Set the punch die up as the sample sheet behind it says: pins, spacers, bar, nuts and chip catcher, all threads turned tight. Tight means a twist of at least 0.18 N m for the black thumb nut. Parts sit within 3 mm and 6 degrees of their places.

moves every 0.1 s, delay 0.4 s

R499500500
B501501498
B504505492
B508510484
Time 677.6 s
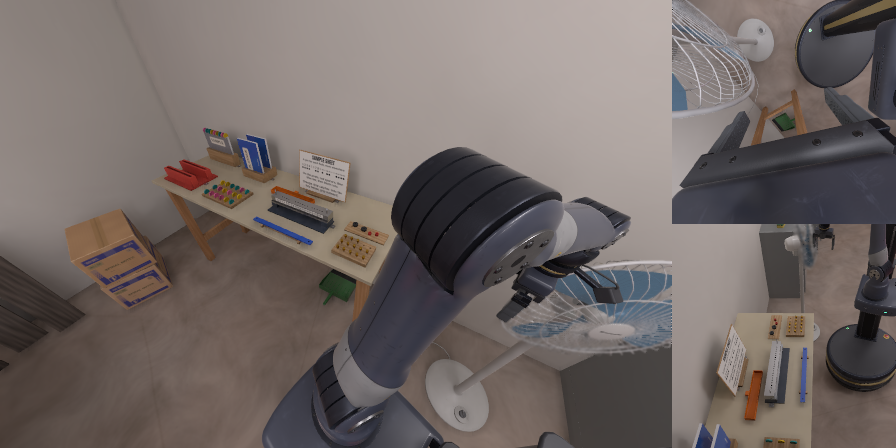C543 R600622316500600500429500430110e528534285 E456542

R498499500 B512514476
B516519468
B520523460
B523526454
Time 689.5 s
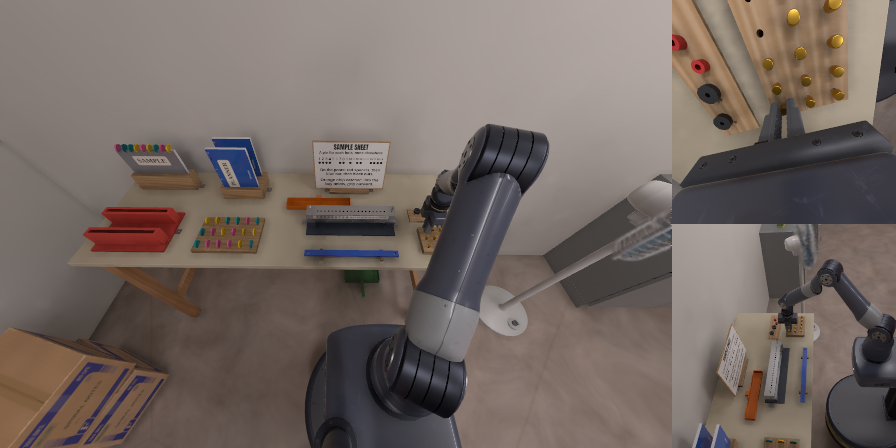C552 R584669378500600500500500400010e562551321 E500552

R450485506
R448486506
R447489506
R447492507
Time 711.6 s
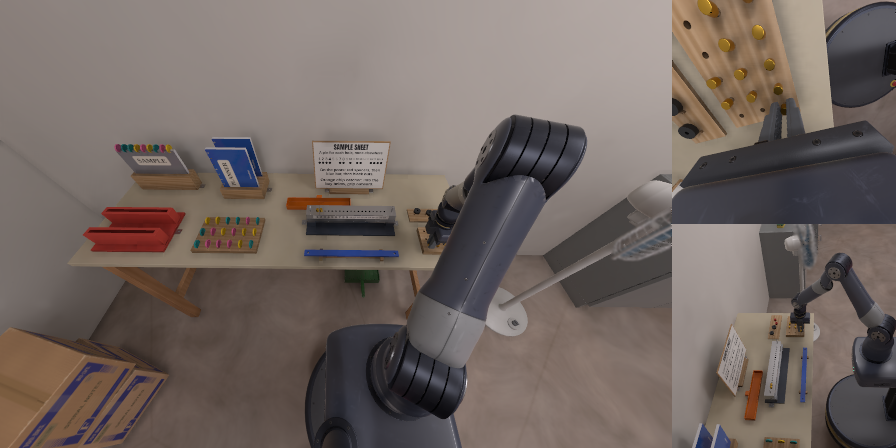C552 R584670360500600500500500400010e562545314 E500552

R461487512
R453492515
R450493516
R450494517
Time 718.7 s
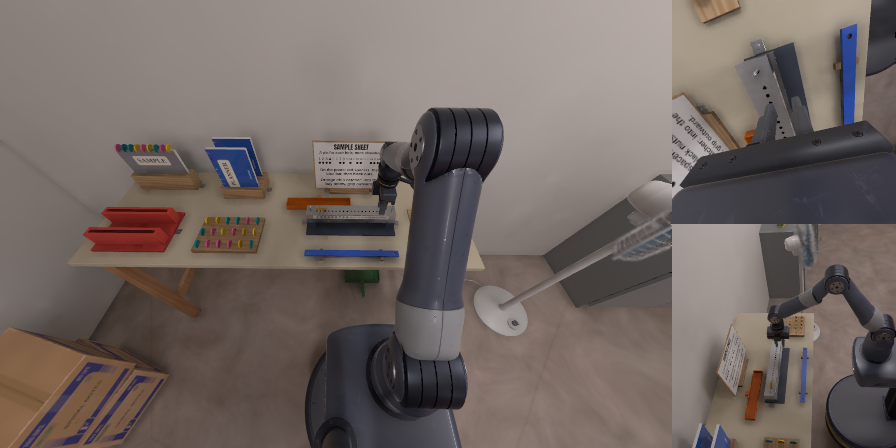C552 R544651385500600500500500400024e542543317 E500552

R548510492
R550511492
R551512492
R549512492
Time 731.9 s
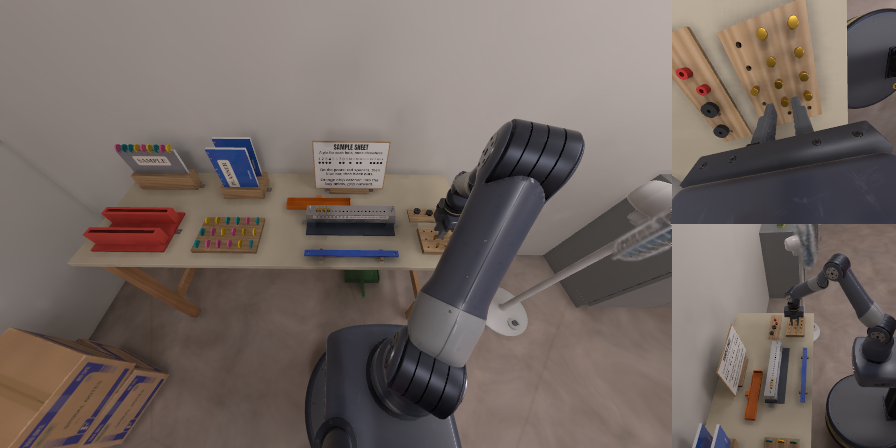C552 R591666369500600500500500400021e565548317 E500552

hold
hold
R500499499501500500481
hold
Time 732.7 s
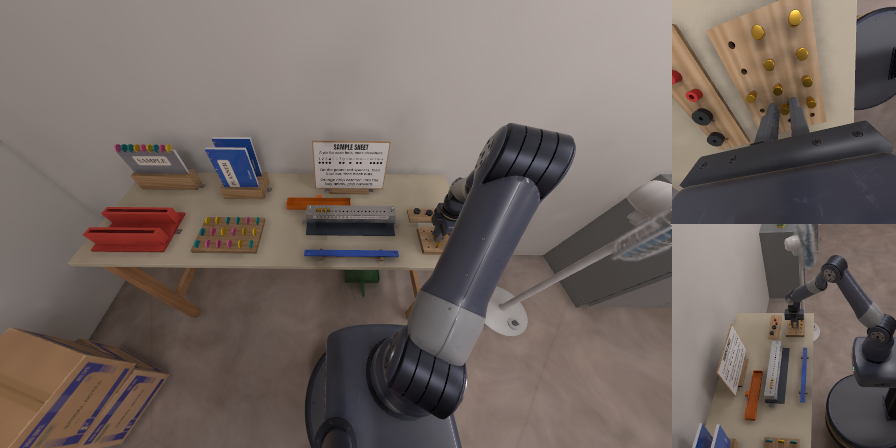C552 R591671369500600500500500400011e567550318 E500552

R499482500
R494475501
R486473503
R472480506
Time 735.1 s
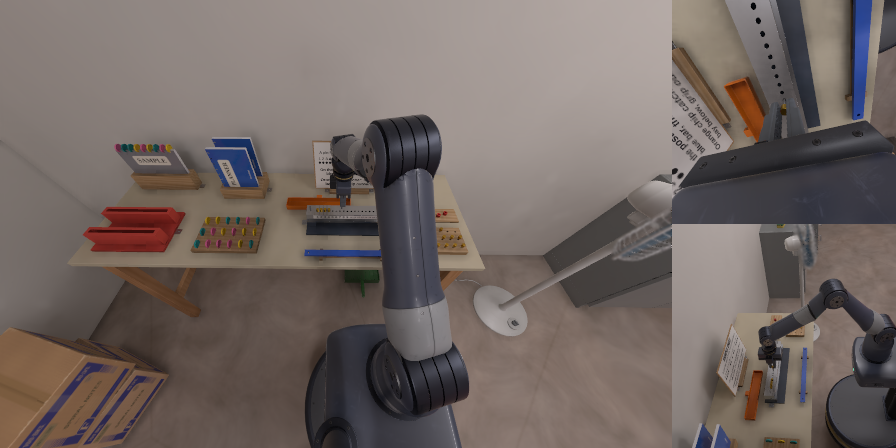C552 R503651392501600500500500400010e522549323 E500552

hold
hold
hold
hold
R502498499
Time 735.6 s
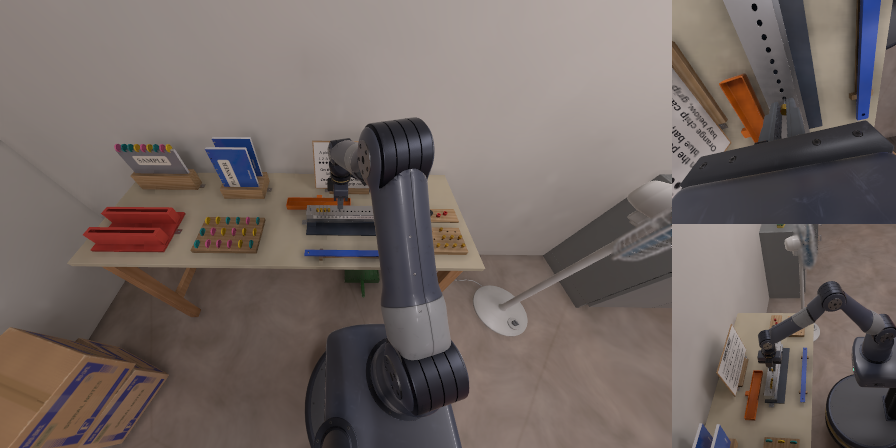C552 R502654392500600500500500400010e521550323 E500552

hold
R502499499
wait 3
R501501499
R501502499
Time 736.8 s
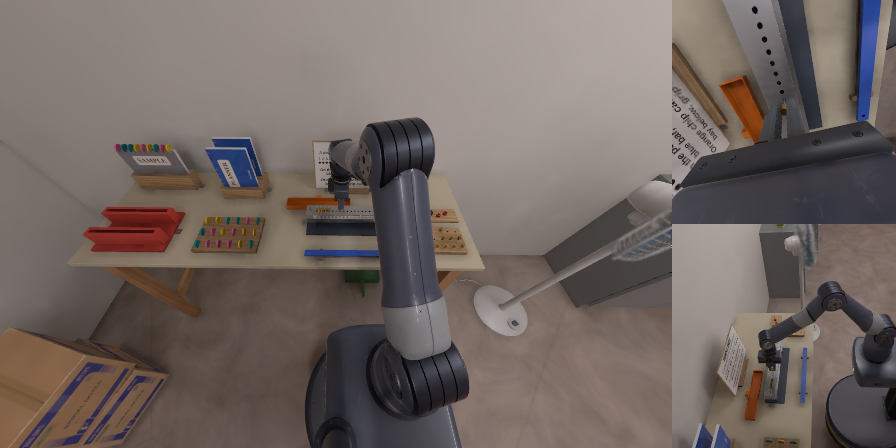C552 R503654392500600500500500400010e521550324 E500552

R501504499
R500504499
R501504499
R501504499
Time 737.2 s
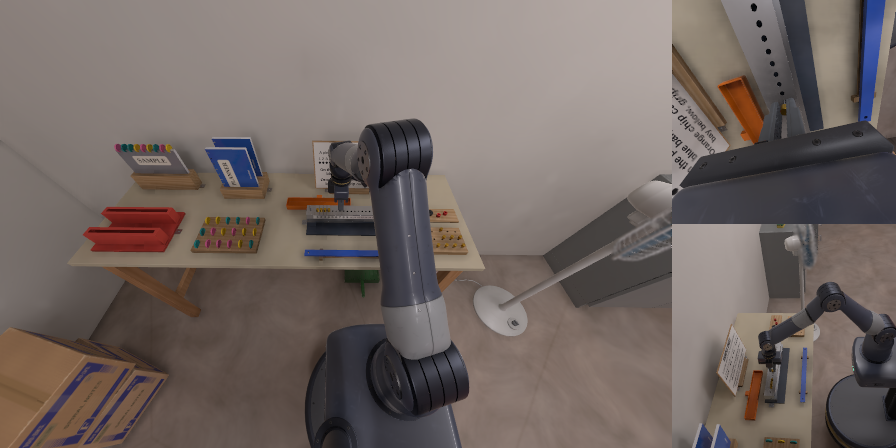C552 R503656392500600500500500400010e521551324 E500552

R501504499
R500504499
R500504499
R501502499
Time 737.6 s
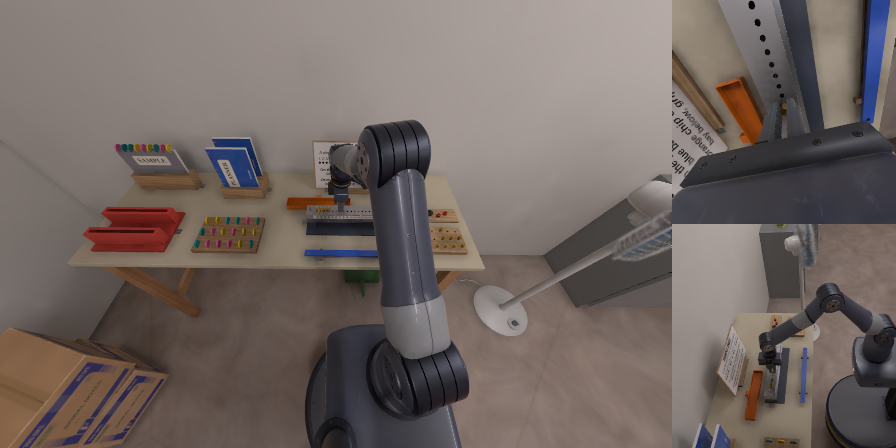C552 R503658392500600500500500400010e521552325 E500552

hold
hold
R501500499499500500510
R501500499499500500508
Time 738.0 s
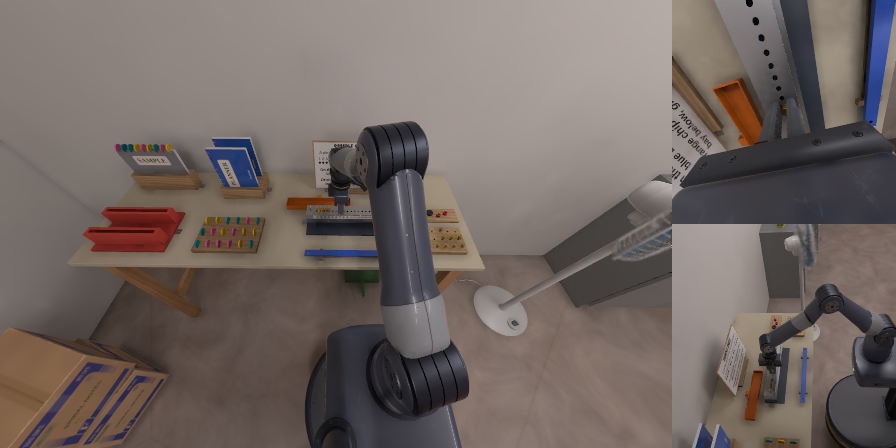C552 R502660392500600500500500400010e521553326 E500552

R501500499500500500500
hold
R500495499
R500489499
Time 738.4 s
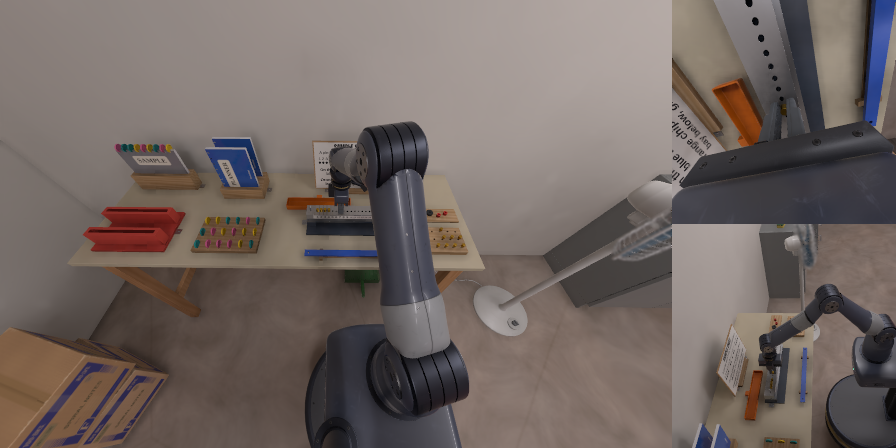C552 R503661392500600499500499400018e521553326 E500552

R502486499500500500506
R505489498
R513494495
R525498490
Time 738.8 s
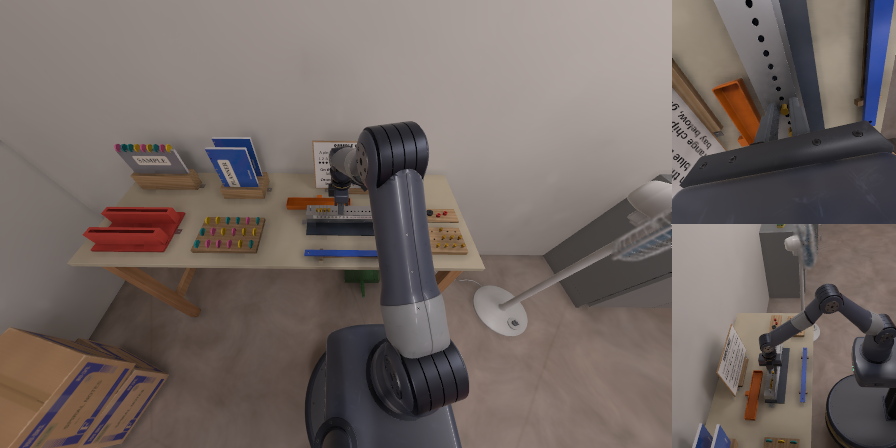C552 R503659392500600500500500400018e521552325 E500552

R536500486
R544501483
R548501482
R550501481
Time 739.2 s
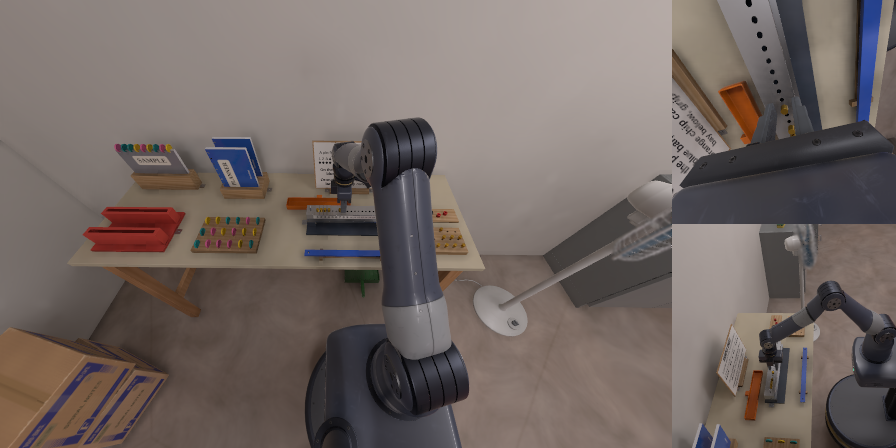C552 R508656390500600500500500400024e524549323 E500552

R550502481
R549502482
R549502482
R549501482
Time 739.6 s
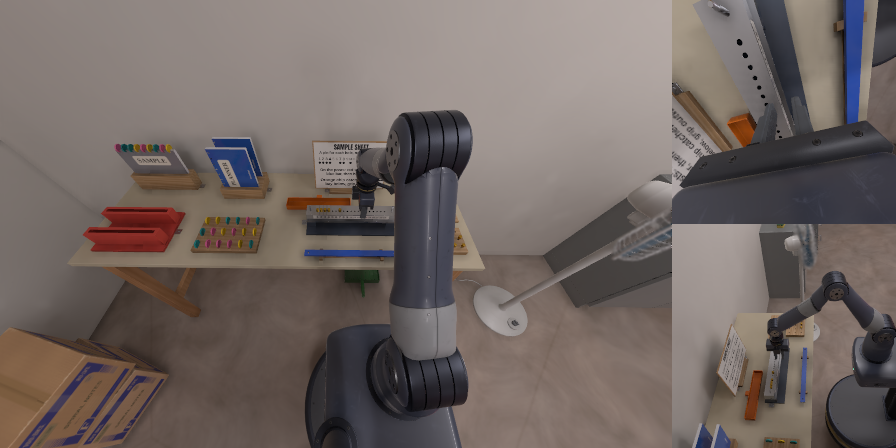C552 R528657383500600500500500400024e534544319 E500552

R549501481
R549502481
R548502482
R549502482
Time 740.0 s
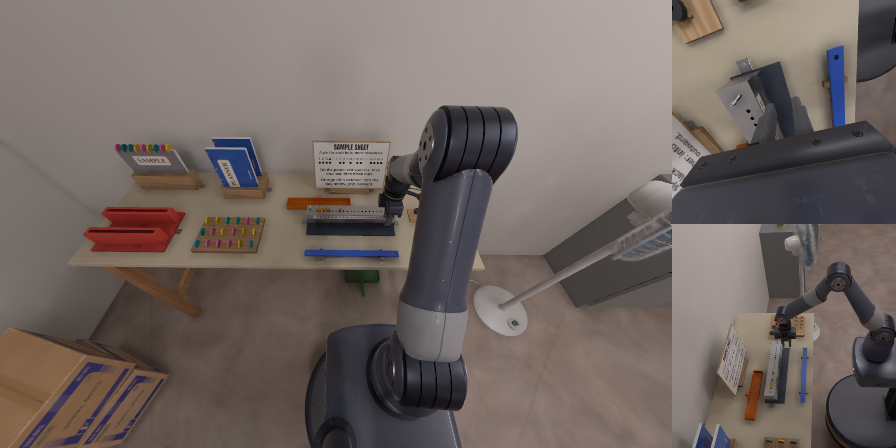C552 R549658376500600500500500400024e544541315 E500552

R548502482
R549502481
R543504483
R534506487
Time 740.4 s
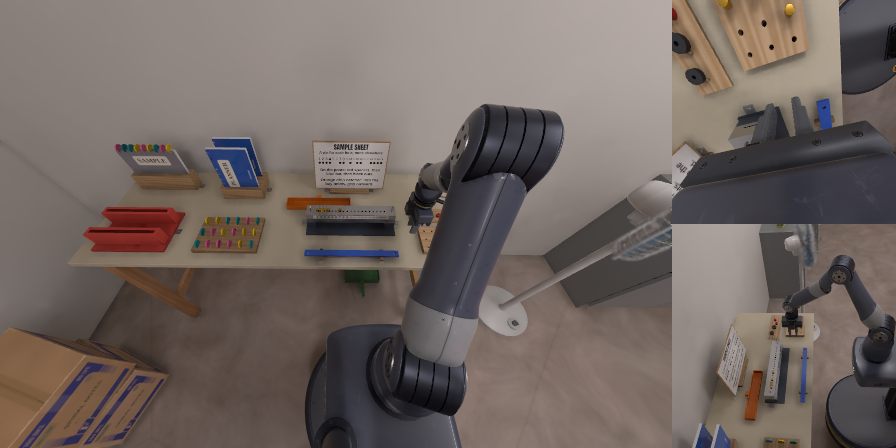C552 R570659368500600500500500400024e554541312 E500552

R521510492
R510514496
R503512498
R501505499
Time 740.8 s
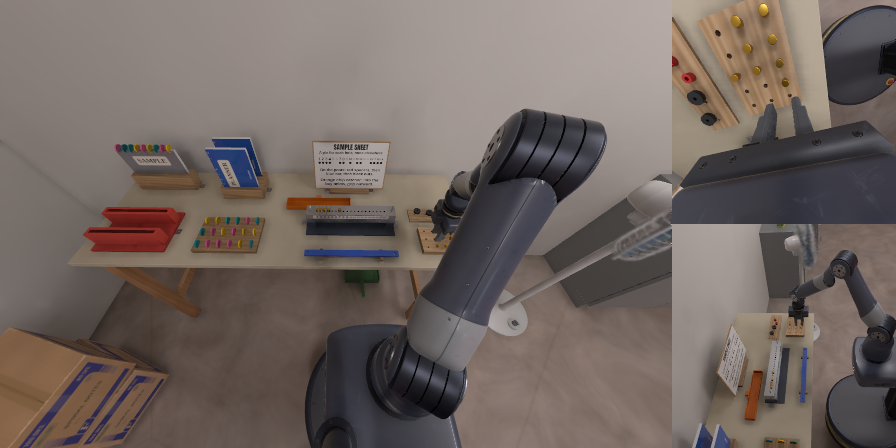C552 R589662363500600499500499400024e563543311 E500552

R500501500
hold
hold
hold
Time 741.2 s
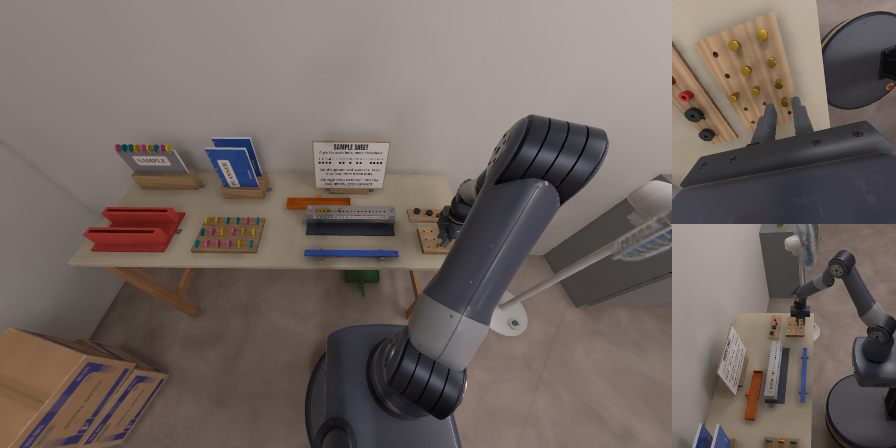C552 R592667362500600499500499400024e565545313 E500552

hold
hold
R499499499
hold
R499500499
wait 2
R500505500501500500495
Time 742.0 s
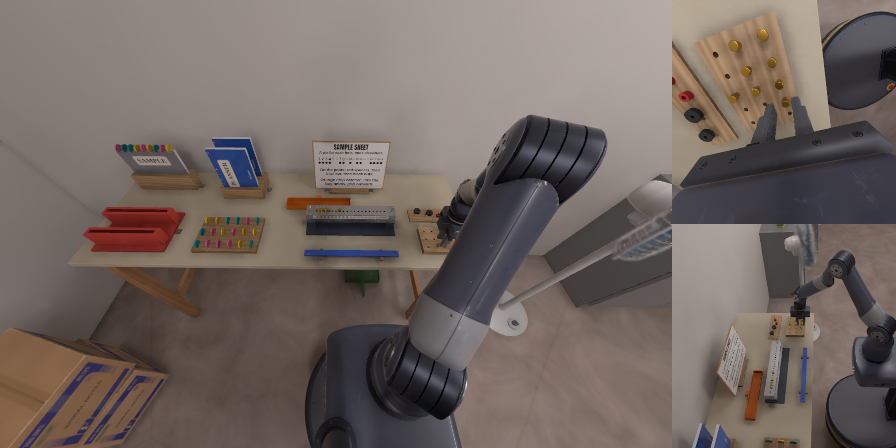C552 R591665360500600499500499400024e565544311 E500552

R500510500
R500512499
R500511499
R500507499
hold
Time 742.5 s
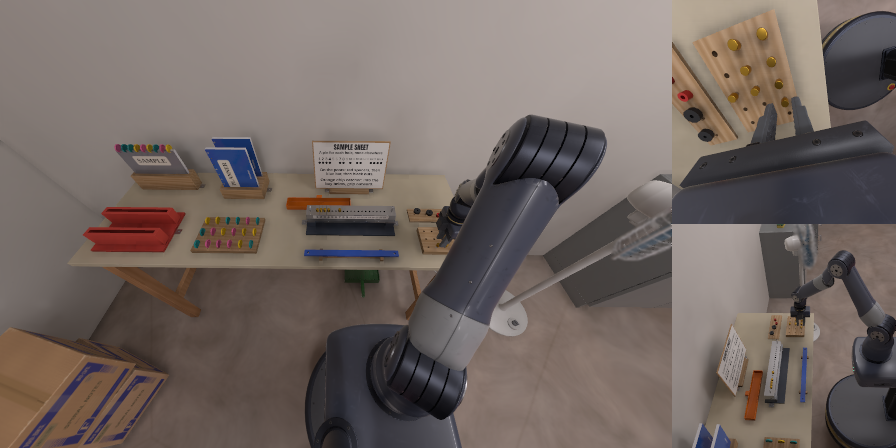C552 R591667360500600500500500400019e566545313 E500552

hold
R500499499500500500481
hold
hold
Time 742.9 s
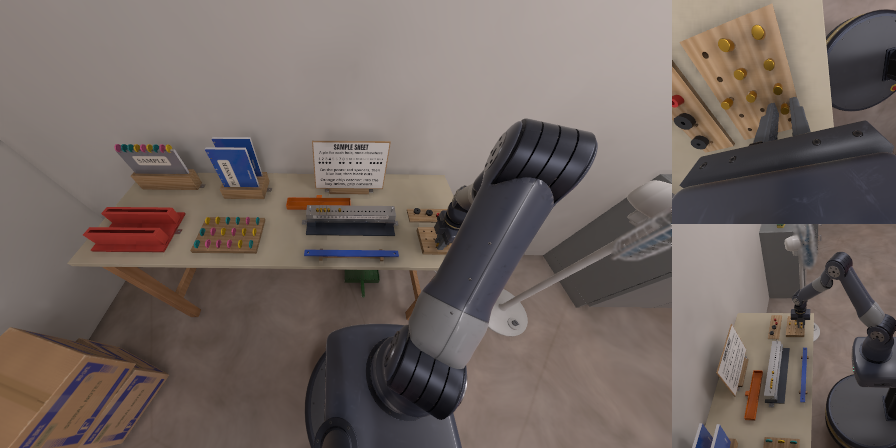C552 R591671360500600500500500400019e567547314 E500552

hold
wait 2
R499498500
R500491500
R499483500
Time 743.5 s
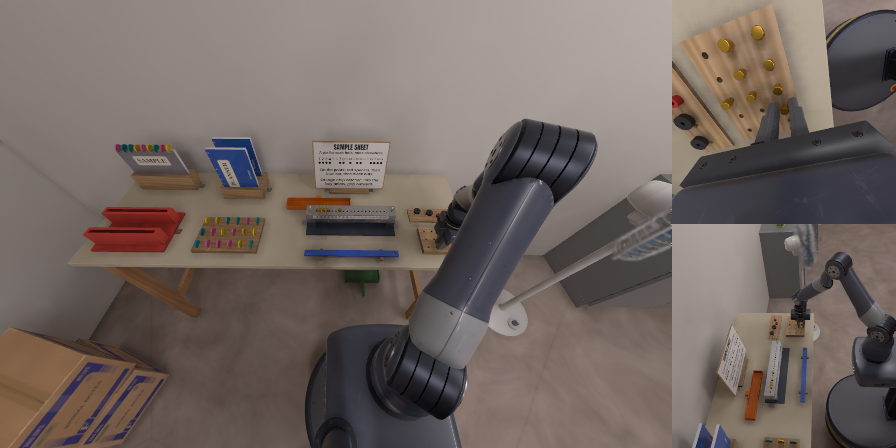C552 R591671360500600500500500400011e567547314 E500552

R494477502
R486474505
R473479509
R461488514
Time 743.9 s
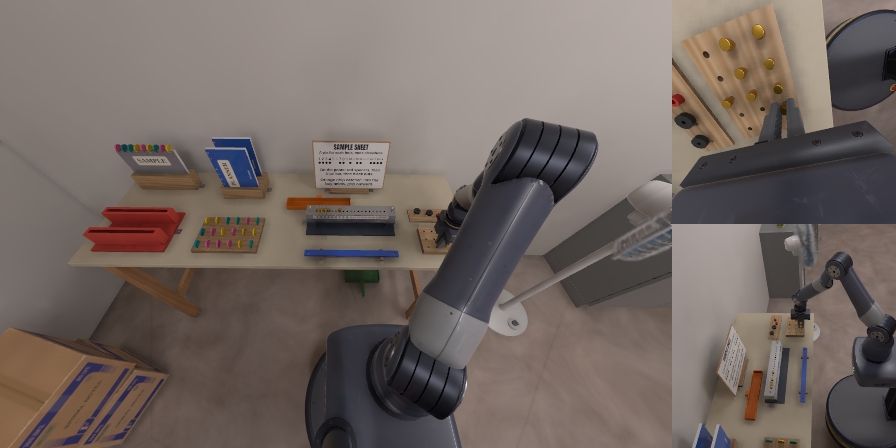C552 R591670362500600500500500400010e566546314 E500552

R453492517
R451493518
R449493518
R449493518
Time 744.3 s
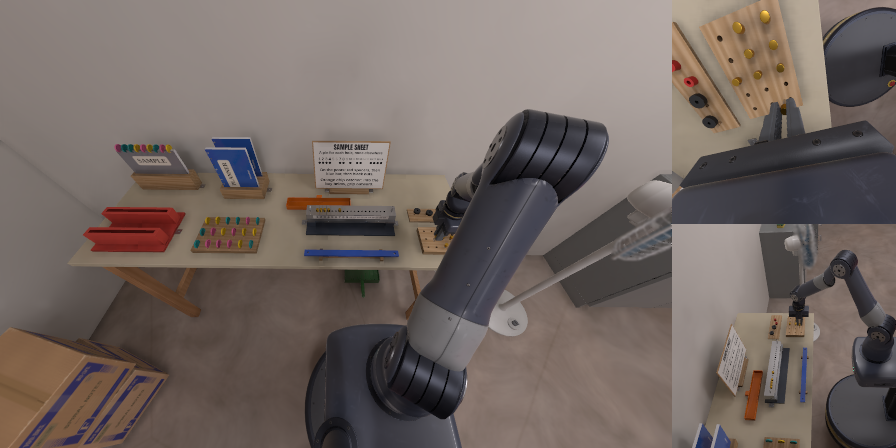C552 R583661365500600500500500400010e558542312 E500552

R450493519
R450493519
R450493518
R450493518
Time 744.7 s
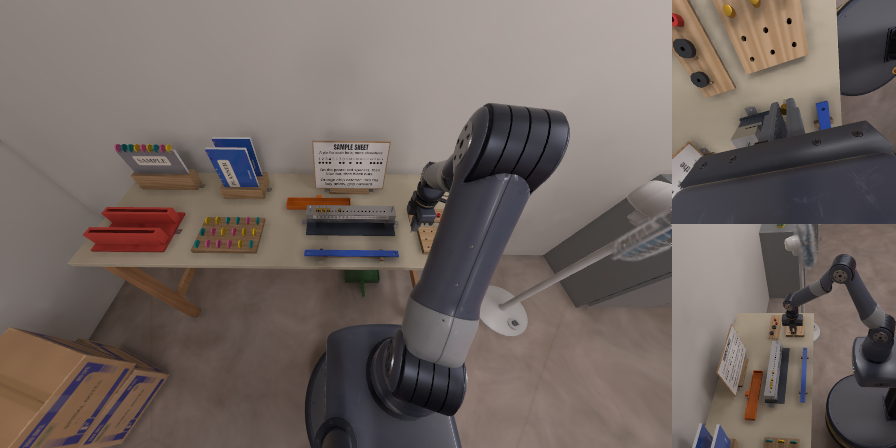C552 R561657371501600500500500400010e547540312 E500552

R450493518
R450492518
R450492518
R452493518
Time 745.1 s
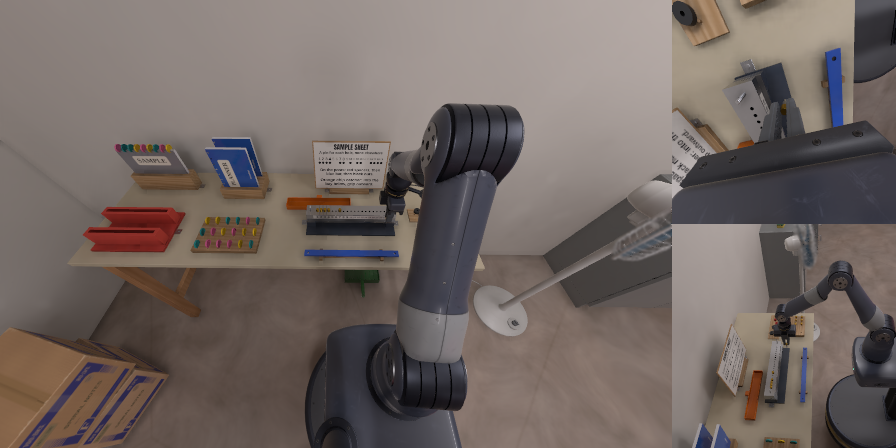C552 R539654379501600500500500400010e537541316 E500552

R459496515
R469500511
R482507506
R493511502
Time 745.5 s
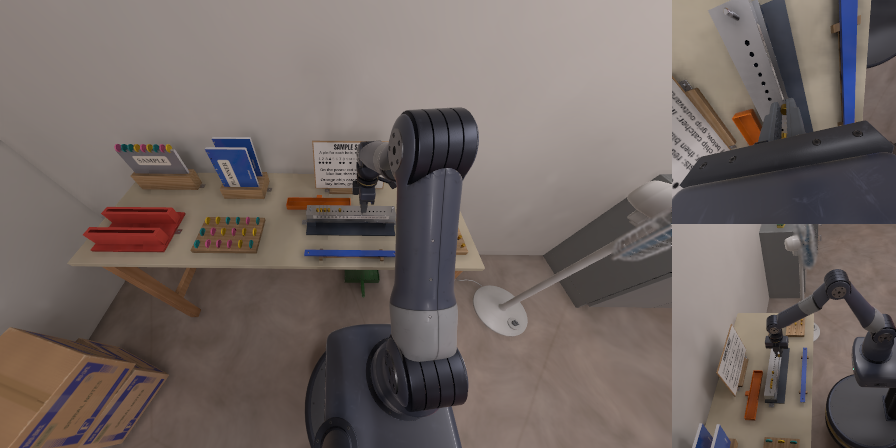C552 R517651388501600500500500400010e527545320 E500552

R499508500
hold
hold
hold
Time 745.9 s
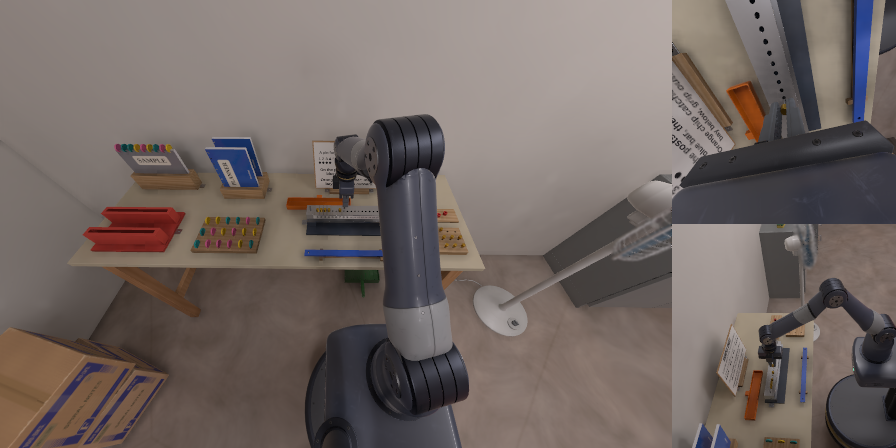C552 R506652392500600500500500400010e523549323 E500552

hold
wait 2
R502499499
hold
R501499499
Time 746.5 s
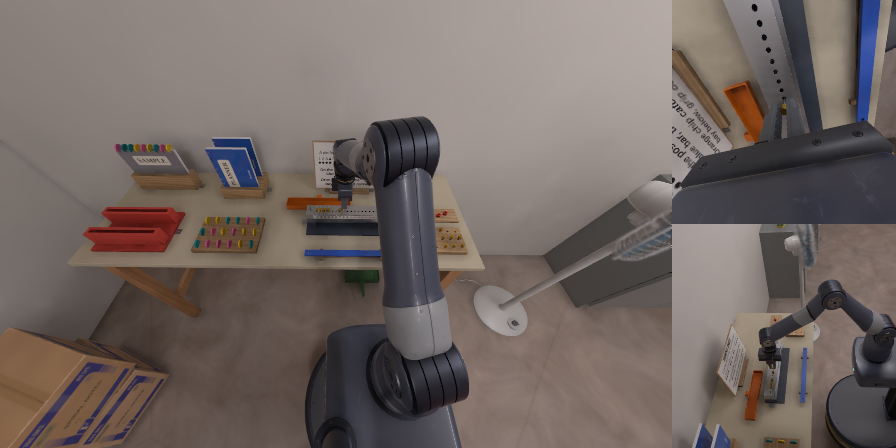C552 R506654392500600500500500400010e523550323 E500552

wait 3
R501501499
R501502499
R501503499
R501503499
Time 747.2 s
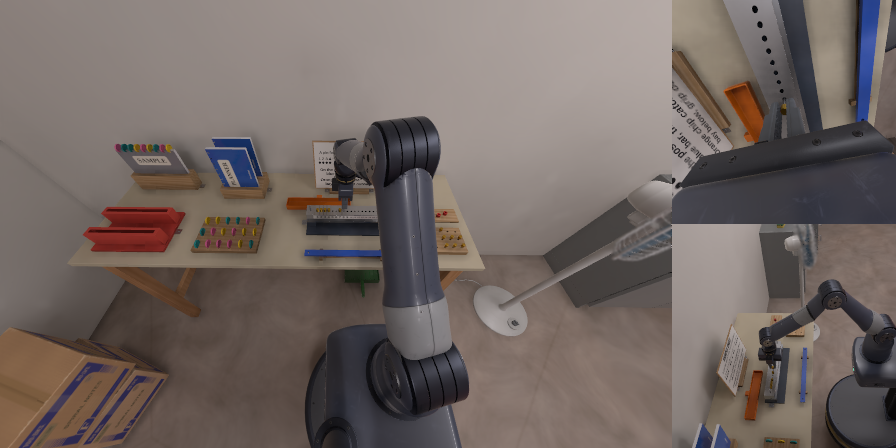C552 R506654392500600500500500400010e523549323 E500552

R501504499
R500505499
R500505499
R501504499
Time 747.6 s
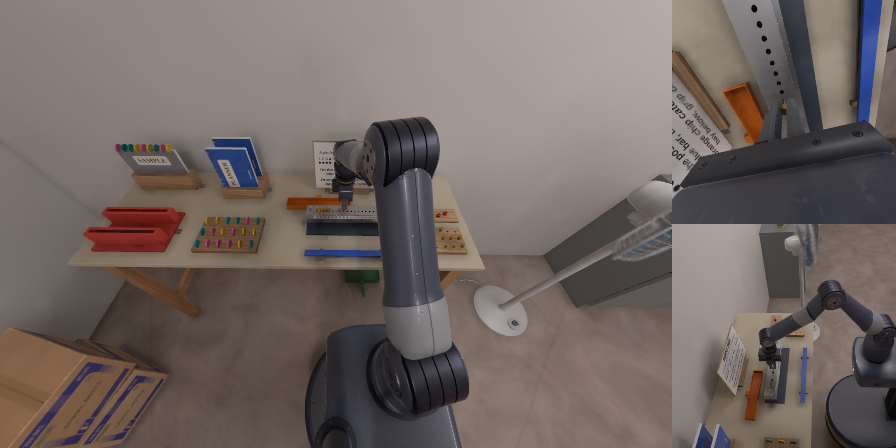C552 R506655392500600500500500400010e523550324 E500552

R501504499
R501504499
R500504499
R500504499
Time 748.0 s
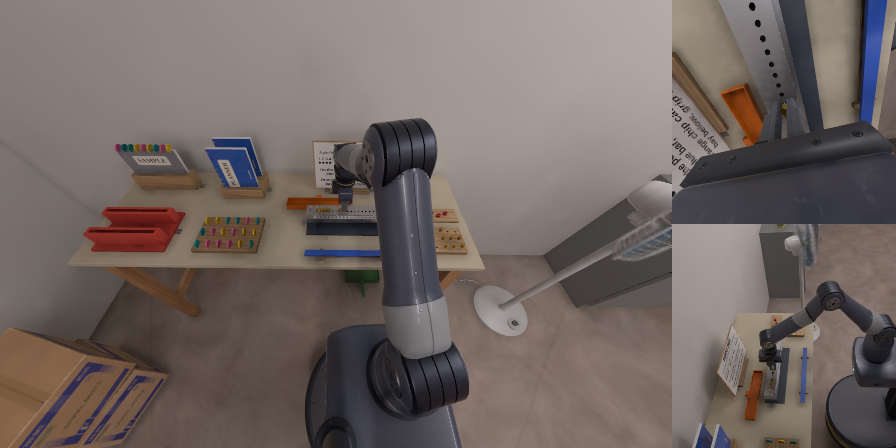C552 R506657392500600500500500400010e523551325 E500552

R500504499
R501503499
hold
hold
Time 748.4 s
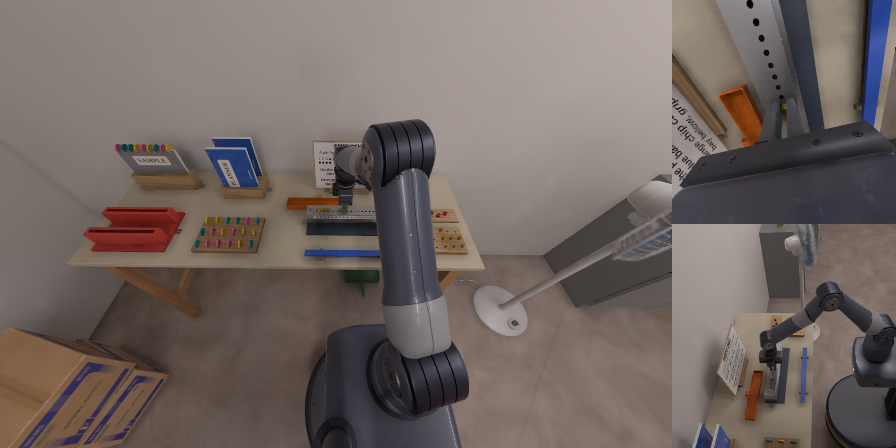C552 R506660392500600500500500400010e522552325 E500552

R500500499500500500510
R500500499500500500508
hold
hold
R502496500
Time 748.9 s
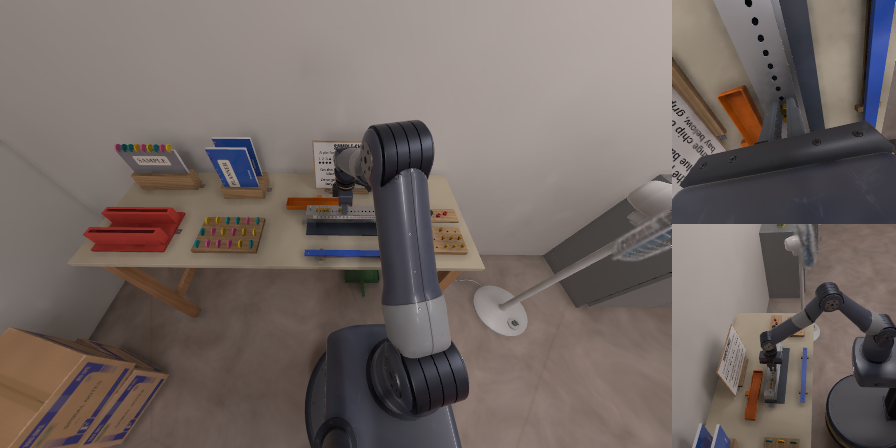C552 R506660392500600500500500400010e522552326 E500552

R502489499
R507486498500500500506
R517488496
R530490495
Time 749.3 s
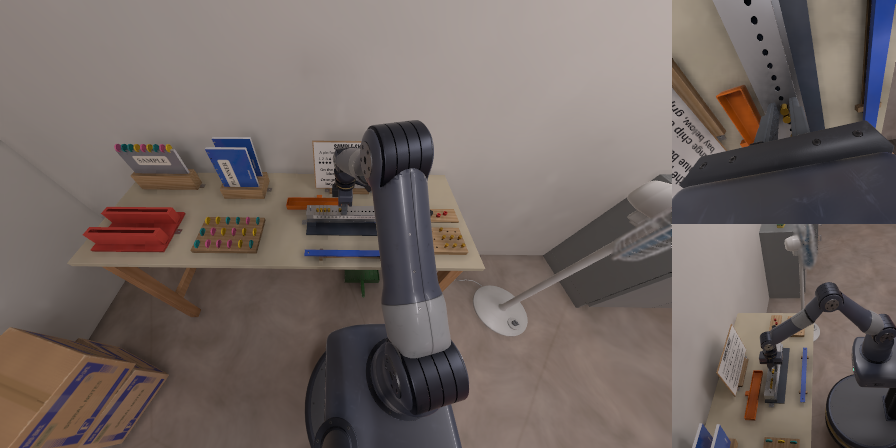C552 R506660392500600500500500400018e522552326 E500552

R543492493
R550493492
R552493491
R553493491
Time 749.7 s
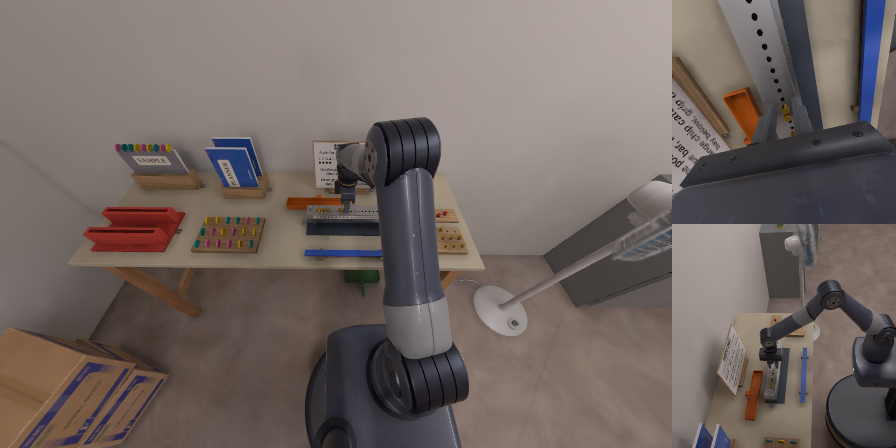C552 R511656391500600500500500400024e526549323 E500552

R553494491
R545495492
R535496493
R531499494
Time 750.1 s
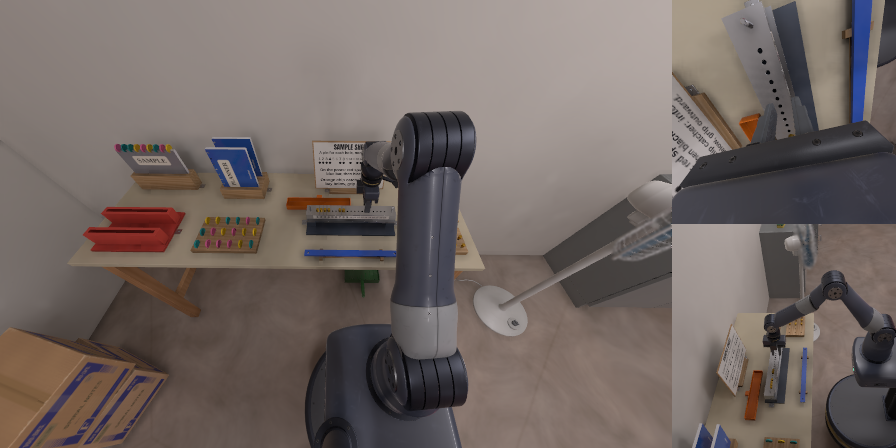C552 R532653388500600500500500400024e537545320 E500552

R533501494
R540503493
R546506492
R550509492
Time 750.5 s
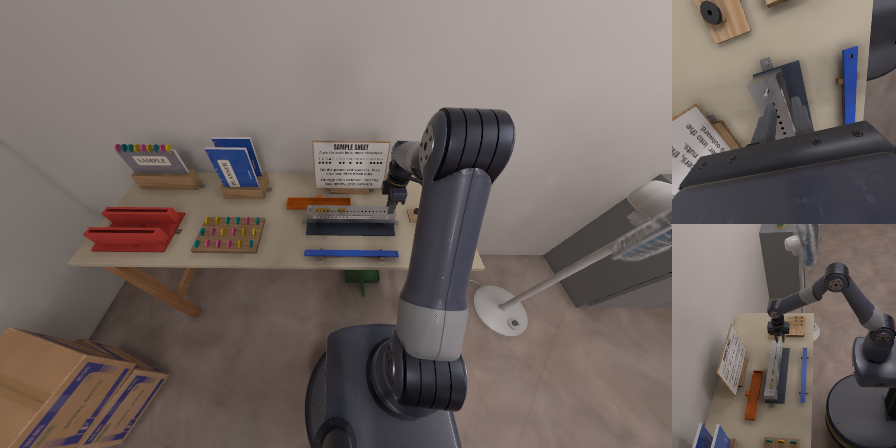C552 R550651385500600500500500400024e544543317 E500552

R551510492
R551510492
R551511491
R546511492
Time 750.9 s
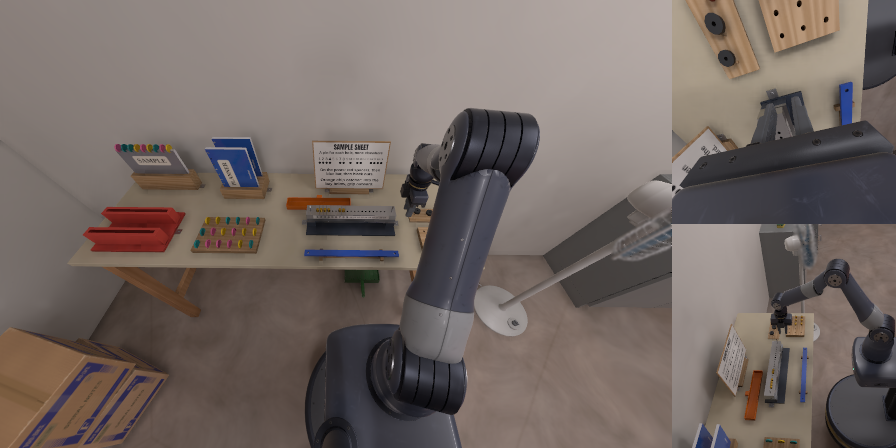C552 R568653383500600500500500400024e554545317 E500552

R537513493
R524514496
R512516497
R504513498
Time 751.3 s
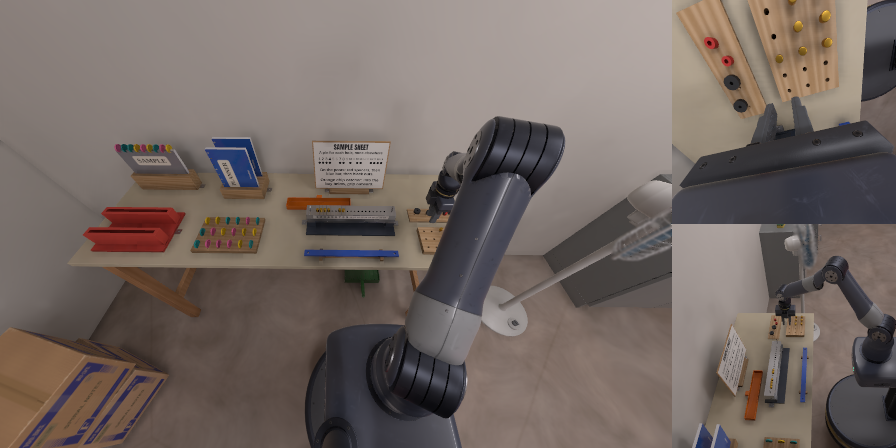C552 R590658380500600500500500400024e565549318 E500552

hold
hold
hold
hold
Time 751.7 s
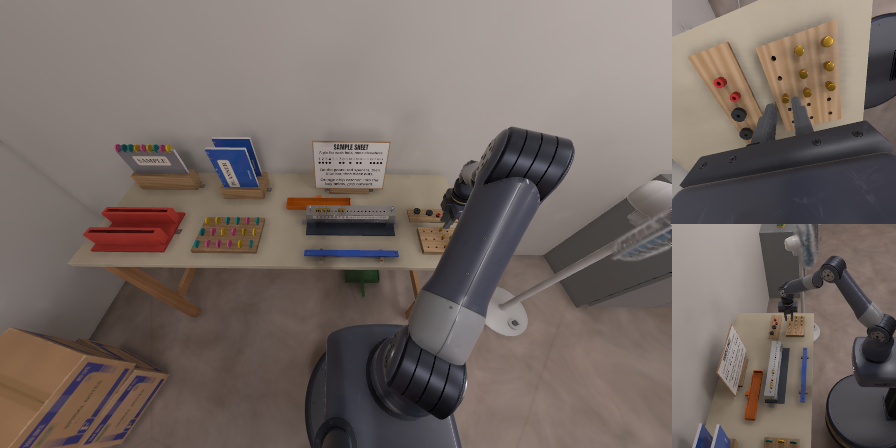C552 R599666380500600500500500400024e569555322 E500552

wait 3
R499500500
hold
R499499499
hold
hold
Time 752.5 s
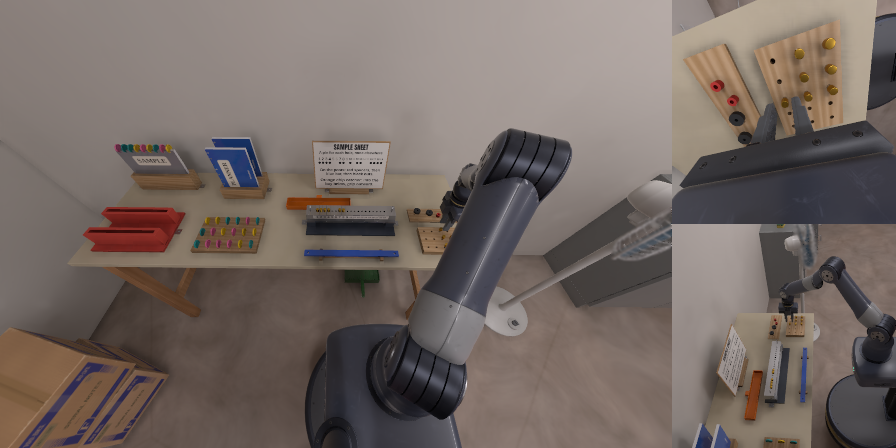C552 R599667380500600500500500400024e569555322 E500552

R500505500500500500495
R500511499
R500513499
R500511499
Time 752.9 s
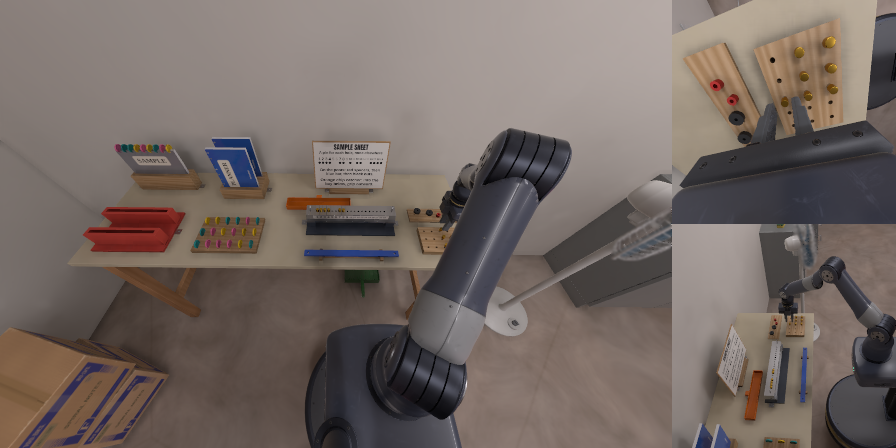C552 R599667380500600500500500400024e569555322 E500552

R500506499
R499502499
hold
R500499500500500500481
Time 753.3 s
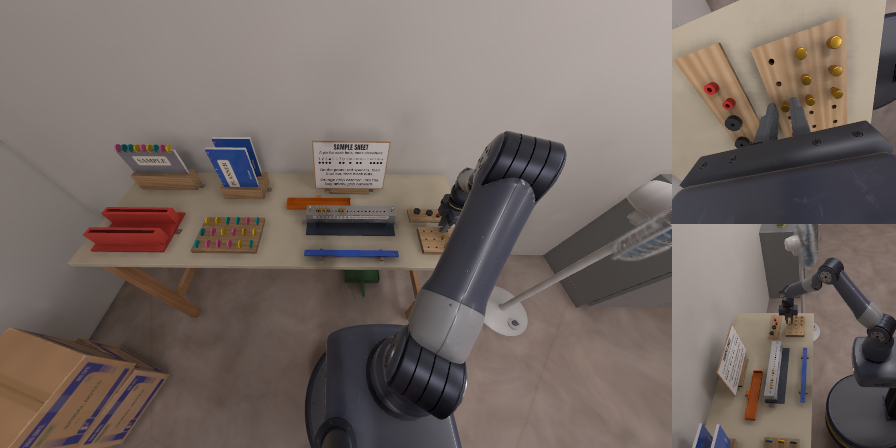C552 R599672380500600500500500400019e570557324 E500552

hold
R500499499
hold
R500496499
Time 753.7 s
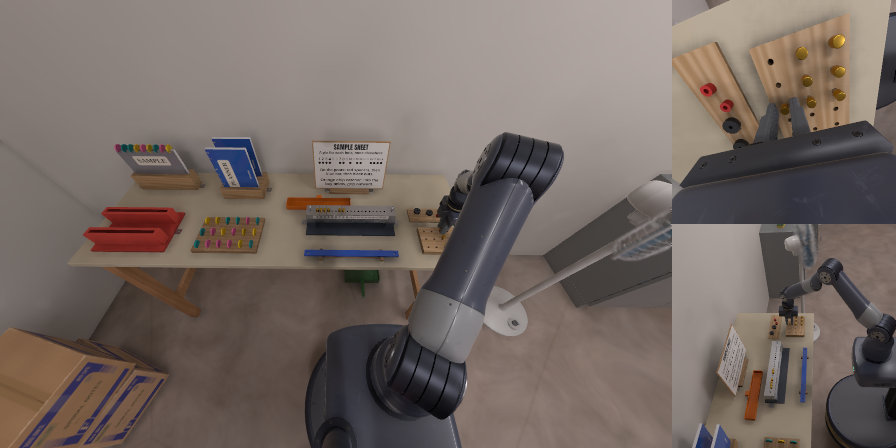C552 R599673380500600500500500400015e570558325 E500552

R500488499
R497480500
R493474501
R483475502
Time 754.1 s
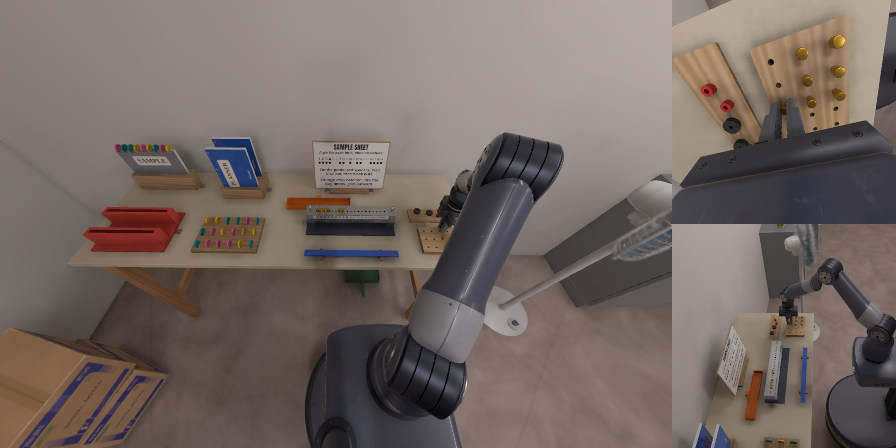C552 R599672380500600500500500400010e570557324 E500552

R469481504
R458486506
R454489507
R451489507
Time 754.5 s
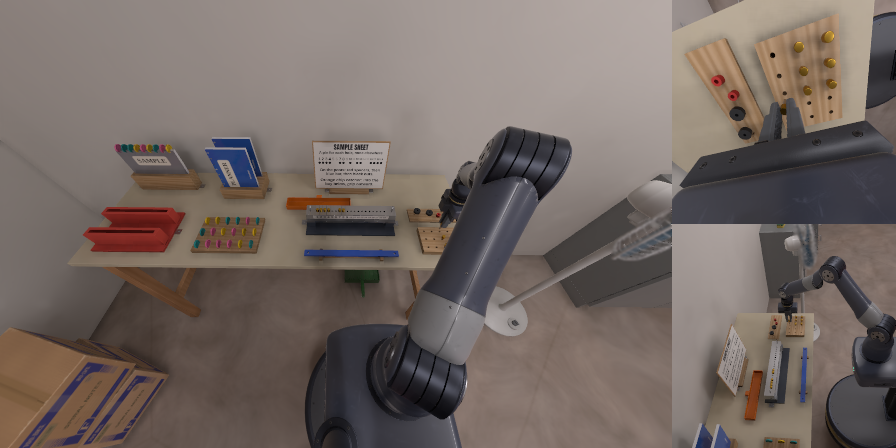C552 R595662381500600500500500400010e567552321 E500552

R451490508
R453490507
R458491506
R464492506
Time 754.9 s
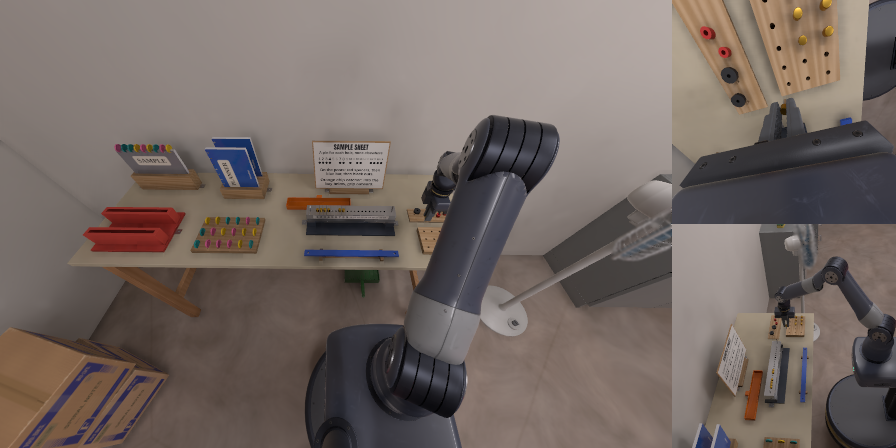C552 R576656382501600500500500400010e556546318 E500552

R469495505
R466496505
R458495506
R452495507
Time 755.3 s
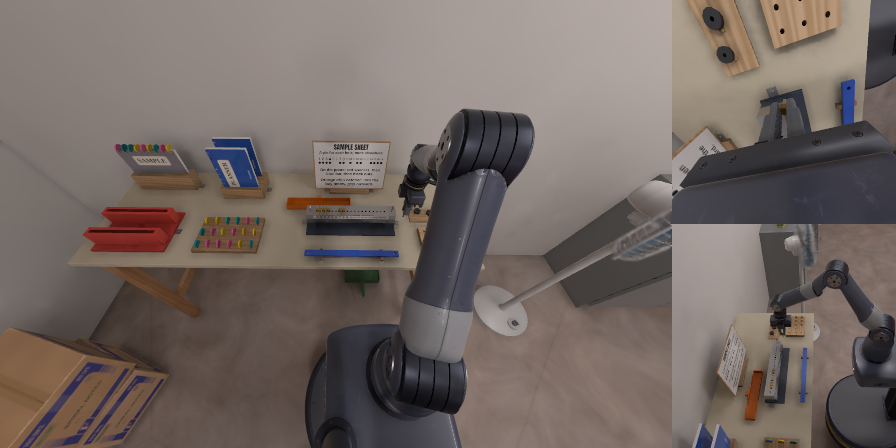C552 R558652385501600500500500400010e547544318 E500552

R450496507
R451497507
R451497508
R456498507
